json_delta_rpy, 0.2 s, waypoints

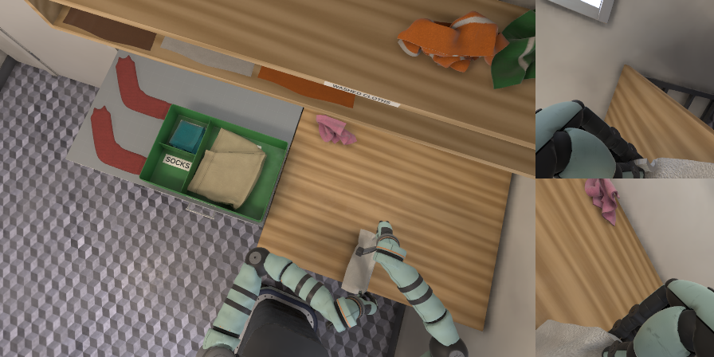R 624 -120 995, -11 -22 -97, 98 11 -14, 0, tips 12 29 106, 18 42 105, 4 42 107. L 418 -130 995, 41 2 -91, -5 100 0, 0, tips 11 -32 105, 18 -39 104, 3 -42 106. Base. Camera 452 220 2073, 19 8 -98, 38 -93 0

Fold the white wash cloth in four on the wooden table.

{"right": {"position": {"x": -1.0, "y": 19.0, "z": -6.6}, "rotation": {"roll": 0.1, "pitch": -0.1, "yaw": -0.1}, "thumb": {"thumb_x": 4.9, "thumb_y": 35.8, "thumb_z": -18.0}, "index": {"index_x": -4.0, "index_y": -21.6, "index_z": -11.9}, "middle": {"middle_x": 0.3, "middle_y": -12.8, "middle_z": -7.7}}, "left": {"position": {"x": -1.2, "y": 18.6, "z": -6.1}, "rotation": {"roll": 0.0, "pitch": -0.2, "yaw": -0.1}, "thumb": {"thumb_x": 5.9, "thumb_y": -32.5, "thumb_z": -17.4}, "index": {"index_x": -3.2, "index_y": 19.2, "index_z": -10.7}, "middle": {"middle_x": 0.8, "middle_y": 11.1, "middle_z": -6.5}}, "base": {"forward": 0.1, "left": 0.0, "turn_left": 0.0}}
